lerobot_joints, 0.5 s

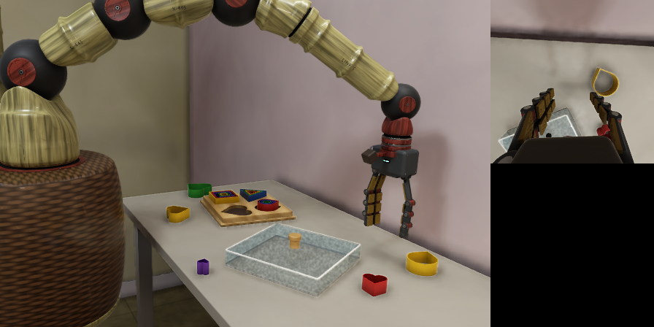R joints 28 56 16 53 1 55 -31, 717 -366 82, 0 1 -100, 5 -100 -1, 77. Torso joints 333. Base. Camera -90 -1054 446, 51 83 -22, 86 -52 2
{"j1.pos": 28.3, "j2.pos": 56.2, "j3.pos": 15.6, "j4.pos": 53.3, "j5.pos": 0.7, "j6.pos": 55.1, "j7.pos": -31.3, "grip.pos": 59, "t1.pos": 332.7, "forward.pos": 0.0, "left.pos": 0.0, "turn_left.pos": 0.0}

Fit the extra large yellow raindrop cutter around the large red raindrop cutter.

{"j1.pos": 32.7, "j2.pos": 71.6, "j3.pos": 7.1, "j4.pos": 36.4, "j5.pos": 0.3, "j6.pos": 64.8, "j7.pos": -41.7, "grip.pos": 59, "t1.pos": 332.7, "forward.pos": -0.1, "left.pos": -0.1, "turn_left.pos": 0.0}
